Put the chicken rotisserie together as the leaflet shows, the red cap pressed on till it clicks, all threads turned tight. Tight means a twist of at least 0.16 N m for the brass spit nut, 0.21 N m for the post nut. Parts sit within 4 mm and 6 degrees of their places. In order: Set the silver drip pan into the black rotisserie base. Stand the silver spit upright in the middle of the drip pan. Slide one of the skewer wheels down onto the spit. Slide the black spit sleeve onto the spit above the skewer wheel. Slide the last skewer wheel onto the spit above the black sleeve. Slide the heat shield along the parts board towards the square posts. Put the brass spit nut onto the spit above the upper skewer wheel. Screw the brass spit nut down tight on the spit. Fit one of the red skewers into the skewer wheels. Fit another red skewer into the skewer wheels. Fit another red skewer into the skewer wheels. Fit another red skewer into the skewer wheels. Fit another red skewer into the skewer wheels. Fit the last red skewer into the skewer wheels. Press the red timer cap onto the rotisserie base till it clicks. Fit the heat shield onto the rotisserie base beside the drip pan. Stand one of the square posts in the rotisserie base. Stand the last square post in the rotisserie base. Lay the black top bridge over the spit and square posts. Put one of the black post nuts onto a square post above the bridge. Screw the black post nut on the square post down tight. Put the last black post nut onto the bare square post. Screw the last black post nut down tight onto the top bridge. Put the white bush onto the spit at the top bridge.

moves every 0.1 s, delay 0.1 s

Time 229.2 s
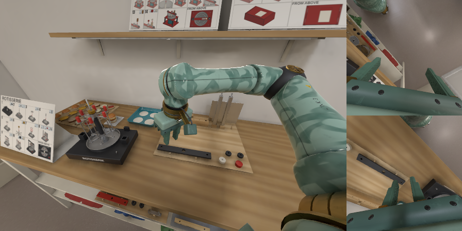C534 R497576324491599512420500440028e574526328 L320550257500600500409500458110e367524210 E475534

hold
hold
hold
R511498502500501500500
R523497505500503500500
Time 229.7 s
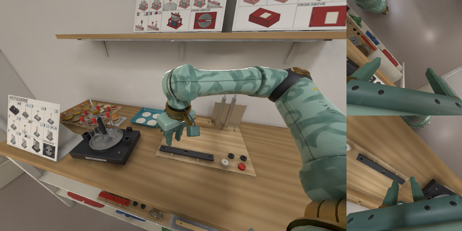C533 R498576324491599512420500441028e575526326 L320550259500600500409500459110e367524211 E475534

R537499508501510501500
R546503510501519501500
R549509510501525500500
R547515510502528500524
